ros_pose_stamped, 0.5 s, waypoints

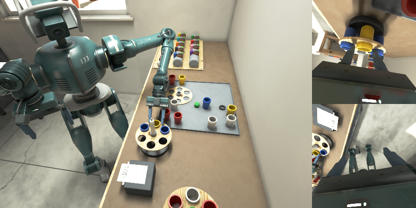R 398 -123 333, 0 0 -100, 0 -100 0, 110. L 375 268 109, 59 -47 -65, 61 79 -1, 52. Base. Camera 905 37 777, -66 30 -69, 46 88 -6
right_pose: {position: {x: 0.3979, y: -0.1234, z: 0.3332}, orientation: {x: -1.000, y: 0.000, z: 0.000, w: 0.000}}
right_gripper: {position: 0.1100}
left_pose: {position: {x: 0.3748, y: 0.2676, z: 0.1086}, orientation: {x: 0.293, y: 0.860, z: -0.139, w: 0.393}}
left_gripper: {position: 0.0524}
base: {forward: 0.0000, left: 0.0000, turn_left: 0.000}

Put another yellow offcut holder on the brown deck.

right_pose: {position: {x: 0.3977, y: -0.1235, z: 0.3333}, orientation: {x: -1.000, y: 0.000, z: 0.000, w: 0.000}}
left_pose: {position: {x: 0.3933, y: 0.3464, z: 0.1431}, orientation: {x: 0.239, y: 0.892, z: -0.105, w: 0.368}}
left_gripper: {position: 0.0587}
base: {forward: 0.0000, left: -0.0001, turn_left: 0.000}
